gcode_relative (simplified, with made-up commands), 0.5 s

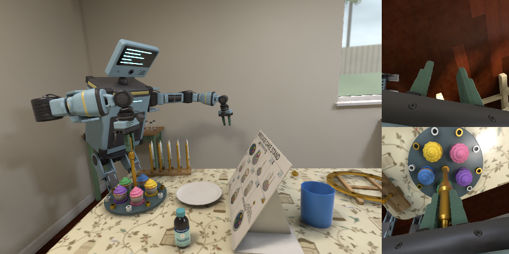R 520 -291 236, 0 0 -100, 32 -95 0, 15. L 447 708 153, 8 9 -99, 100 -1 8, 40. Base. Camera 1247 -778 470, -61 77 -19, 79 61 -6

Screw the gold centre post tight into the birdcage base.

T1 G91 G1 X0.0 Y-0.3 Z-0.2 A-0.2 B-0.2 C-59.1 S0.4
